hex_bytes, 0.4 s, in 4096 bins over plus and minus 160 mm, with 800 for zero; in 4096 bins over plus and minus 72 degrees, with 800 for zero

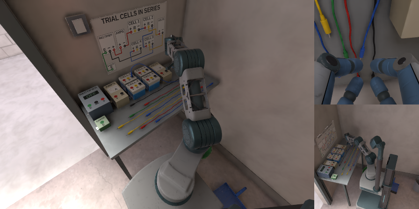R 177 587 815, 29 89 34, 10 -38 92, 24, tips 0 -21 158, 21 0 158, 0 21 157, -21 0 157. Base. Head -34 50. Camera 696, 0 77 64, 100 0 0

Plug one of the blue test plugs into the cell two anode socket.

7767FE9D181B7C58FAD9B800800800800800800800800800800800800800800800800800
